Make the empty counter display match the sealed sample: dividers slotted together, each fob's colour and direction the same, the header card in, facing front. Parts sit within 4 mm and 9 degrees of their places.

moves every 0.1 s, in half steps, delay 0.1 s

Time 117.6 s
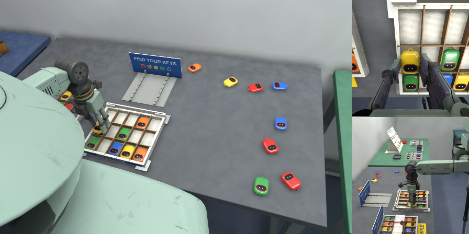C550 R414677395500600500595500468039e374606314

hold
R500500500500500500515
R500500500500500500508
hold
hold
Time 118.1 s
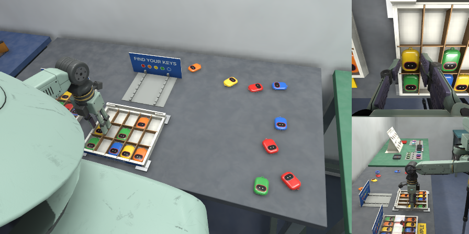C550 R414677395500600500595500468046e374606314

hold
hold
R503490497500500500505
R509480495
R530478486
R552484476
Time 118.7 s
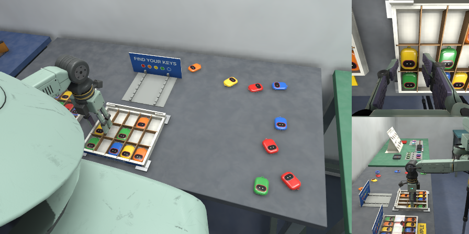C550 R416674394500600500595500468052e374605314

R576492464
R594498457
R603500453
R605500451
R602500451
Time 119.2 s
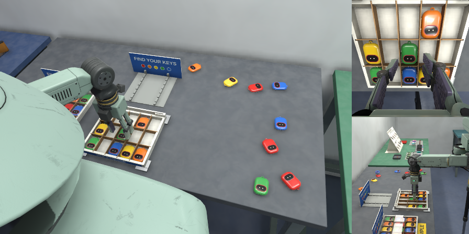C550 R438673384499600500595501468052e377600317

R602500451e522494546
R605500451e522520562
R603500453e528522570
R603500453e542502571
R602500451e555486571
